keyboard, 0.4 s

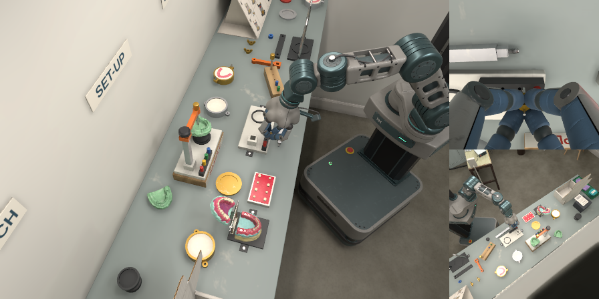R 151 860 678, -20 98 6, -85 -15 -50, 7, tips 0 -13 157, 13 0 157, 0 13 157, -12 0 157. Base. Camera 947, 0 82 58, 100 0 0

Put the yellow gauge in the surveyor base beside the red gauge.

> a5 f4 w5 x7
